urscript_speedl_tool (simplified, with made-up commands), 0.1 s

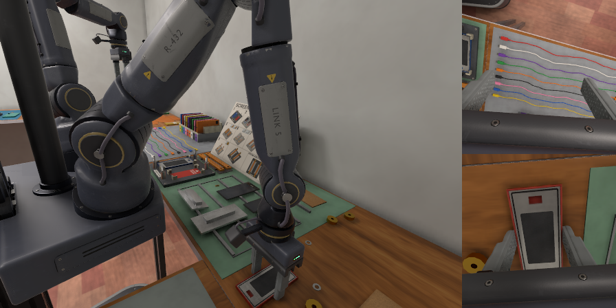R 92 396 331, 0 100 0, -57 0 82, 57. L -494 43 1059, 0 100 0, -70 0 72, 110. Base. Camera 408, 1 35 94, 100 -4 0

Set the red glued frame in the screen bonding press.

right: speedl(in_tool([-0.002, 0.006, -0.053, 0.00, 0.00, 0.00]), a=5)
right: rq_move(136)
left: speedl(in_tool([0.000, 0.000, 0.000, 0.00, 0.00, 0.00]), a=5)
left: rq_move(0)
set_base([0.000, 0.000, 0.00])
